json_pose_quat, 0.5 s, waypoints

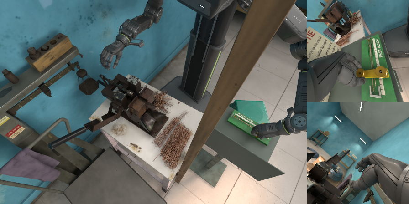R 537 -83 285, 64 18 -75, 72 20 67, 35, tips 12 15 105, 18 63 106, 3 63 105, -10 64 102, -23 65 92. L 207 567 80, -7 7 -99, -62 78 10, 24, tips 13 -19 104, 20 -55 105, 5 -55 104, -9 -36 47, -18 -35 43. Base. Camera 771 460 925, -33 -38 -87, -73 69 -2
{"right": {"position": [0.537, -0.083, 0.285], "rotation": [0.216, 0.567, 0.742, 0.284], "gripper": 0.035, "thumb": [0.012, 0.015, 0.105], "index": [0.018, 0.063, 0.106], "middle": [0.003, 0.063, 0.105], "ring": [-0.010, 0.064, 0.102], "little": [-0.023, 0.065, 0.092]}, "left": {"position": [0.207, 0.567, 0.080], "rotation": [0.021, 0.331, -0.942, -0.047], "gripper": 0.024, "thumb": [0.013, -0.019, 0.104], "index": [0.020, -0.055, 0.105], "middle": [0.005, -0.055, 0.104], "ring": [-0.009, -0.036, 0.047], "little": [-0.018, -0.035, 0.043]}, "base": [0.000, 0.000, 0.000]}

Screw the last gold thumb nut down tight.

{"right": {"position": [0.536, -0.083, 0.285], "rotation": [0.217, 0.567, 0.742, 0.284], "gripper": 0.036, "thumb": [0.012, 0.015, 0.104], "index": [0.018, 0.064, 0.105], "ring": [-0.010, 0.063, 0.102]}, "left": {"position": [0.206, 0.568, 0.081], "rotation": [0.047, 0.818, -0.573, -0.027], "gripper": 0.033, "thumb": [0.013, -0.016, 0.104], "index": [0.020, -0.061, 0.106], "middle": [0.005, -0.061, 0.105], "ring": [-0.009, -0.034, 0.053], "little": [-0.018, -0.033, 0.048]}}
